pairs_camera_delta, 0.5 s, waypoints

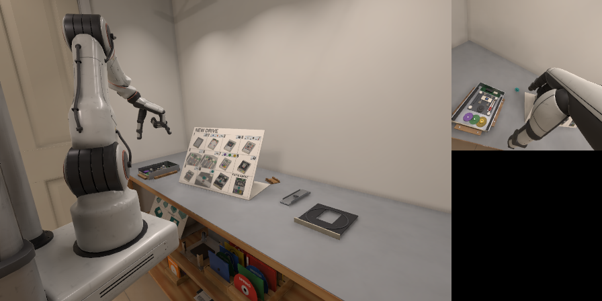R -363 -87 1171, 2 95 32, 83 -19 53, 92, tips 21 -10 176, 21 144 178, 9 62 106, -14 57 94, -30 55 84. Base. Camera 419, -7 -97 -23

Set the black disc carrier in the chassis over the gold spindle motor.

position x=+130 y=-43 z=-131 rotation rx=-0.8 ry=-1.5 rz=-1.2 thumb thumb_x=+0 thumb_y=+0 thumb_z=+0 index index_x=+0 index_y=+0 index_z=+0 middle middle_x=+0 middle_y=+0 middle_z=-1 ring ring_x=+0 ring_y=+1 ring_z=+0 little little_x=+0 little_y=+0 little_z=+0 | base forward=+0 left=+0 turn_left=+0.0
